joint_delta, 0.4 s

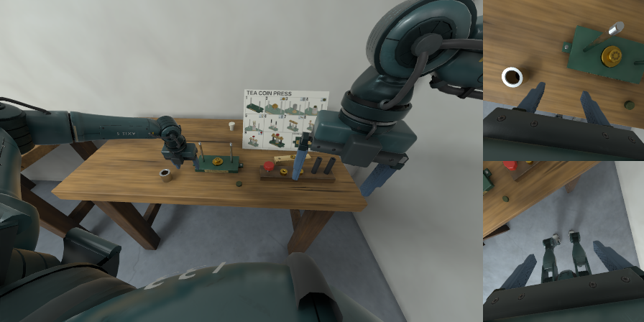R joints 111 30 -85 114 -67 96 -93, 346 -69 322, 0 0 -100, 0 -100 0, 110. L joints 99 65 -121 98 -100 59 53, 489 383 87, 22 6 -97, 27 -96 0, 69. Torso joints 415. Base. Head 18 43. Camera 108 26 549, 70 23 -68, 31 -95 0

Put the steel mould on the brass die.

R503499503497504504499500 L510519480335666558258500 T497
